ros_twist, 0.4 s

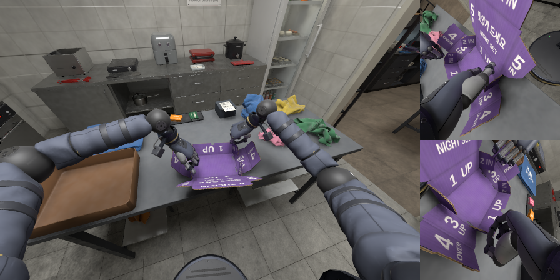R 609 -182 923, 24 -19 -95, 3 98 -19, 0, tips 17 39 106, 20 51 107, 7 44 69, -10 41 61, -22 40 55. L 483 96 936, 0 32 -95, -1 95 32, 0, tips 64 -96 79, 23 -81 105, 4 -84 111, -13 -78 106, -31 -69 91. Base. Camera 133 -5 1418, 71 -5 -70, -7 -100 0

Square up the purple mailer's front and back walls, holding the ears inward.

right_twist: {linear: {x: -0.042, y: 0.007, z: -0.033}, angular: {x: 0.00, y: 0.00, z: 0.00}}
right_gripper: {position: 0.000}
right_thumb: {thumb_x: 0.000, thumb_y: 0.000, thumb_z: 0.000}
right_index: {index_x: 0.000, index_y: 0.000, index_z: 0.000}
right_middle: {middle_x: 0.000, middle_y: 0.000, middle_z: 0.000}
right_ring: {ring_x: 0.000, ring_y: 0.000, ring_z: 0.000}
right_little: {little_x: 0.000, little_y: 0.000, little_z: 0.000}
left_twist: {linear: {x: -0.001, y: 0.002, z: -0.033}, angular: {x: 0.00, y: 0.00, z: 0.00}}
left_gripper: {position: 0.000}
left_thumb: {thumb_x: 0.000, thumb_y: 0.000, thumb_z: 0.000}
left_index: {index_x: 0.000, index_y: 0.000, index_z: 0.000}
left_middle: {middle_x: 0.000, middle_y: 0.000, middle_z: 0.000}
left_ring: {ring_x: 0.000, ring_y: 0.000, ring_z: 0.000}
left_little: {little_x: 0.000, little_y: 0.000, little_z: 0.000}
cmd_vel: {linear: {x: 0.000, y: 0.000}, angular: {z: 0.000}}
